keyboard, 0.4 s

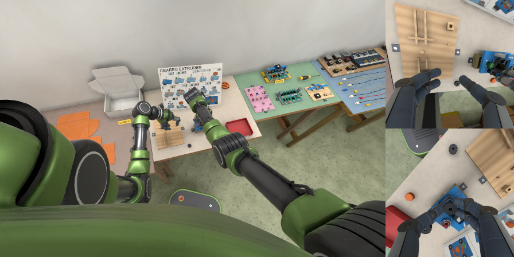R 56 846 457, -5 100 3, -91 -6 41, 15, tips 0 -17 144, 12 14 145, -12 15 146. L -117 827 435, 24 97 6, 94 -24 24, 33, tips 0 26 146, 12 -24 146, -12 -25 146. Base. Head 13 63. Camera 964, 0 89 45, 100 0 0

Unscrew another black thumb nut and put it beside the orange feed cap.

R> a1 q46 x15
